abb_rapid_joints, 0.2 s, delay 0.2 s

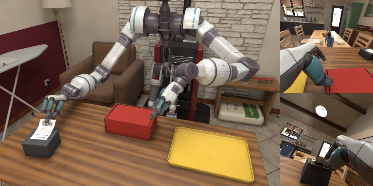R joints 52 29 -14 79 9 -10 33, 979 -368 107, 83 13 -54, 55 -11 83, 0, tips 21 49 152, 25 65 155, 9 54 82. L joints 79 47 -58 105 45 -52 77, 827 114 155, 19 -56 -80, -98 -18 -11, 50, tips 21 -10 153, 21 -106 155, 9 -55 93. Torso joints 484. Base. Camera 1627 307 699, -84 -27 -48, -31 95 -1
T_ROB_R: MoveAbsJ [51.7,29.1,-13.6,79.2,8.8,-10.1,32.8], vmax, fine, tool0;
T_ROB_R: g_MoveTo 0.0;
T_ROB_R: Set_thumb [21.1,49.5,152.4];
T_ROB_R: Set_index [25.0,64.6,154.9];
T_ROB_R: Set_middle [8.9,54.1,82.2];
T_ROB_L: MoveAbsJ [79.1,47.3,-57.8,104.7,44.6,-51.8,76.8], vmax, fine, tool0;
T_ROB_L: g_MoveTo 49.6;
T_ROB_L: Set_thumb [21.4,-10.4,153.5];
T_ROB_L: Set_index [21.4,-105.9,154.6];
T_ROB_L: Set_middle [8.7,-54.8,93.1];
Set_torso [483.8];
Set_base [0.0,0.0,0.0];

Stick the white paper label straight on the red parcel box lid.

T_ROB_R: MoveAbsJ [54.4,30.6,-14.2,84.4,10.4,-17.3,33.2], vmax, fine, tool0;
T_ROB_R: Set_thumb [22.1,51.5,151.4];
T_ROB_R: Set_index [26.0,60.6,153.3];
T_ROB_R: Set_middle [8.9,54.6,79.7];
T_ROB_L: MoveAbsJ [79.0,47.3,-57.8,104.8,44.6,-51.8,76.9], vmax, fine, tool0;
T_ROB_L: g_MoveTo 49.5;
T_ROB_L: Set_thumb [21.3,-10.0,153.4];
T_ROB_L: Set_index [21.4,-106.1,154.6];
T_ROB_L: Set_middle [8.8,-54.8,93.2];
Set_base [-0.1,0.1,0.0];
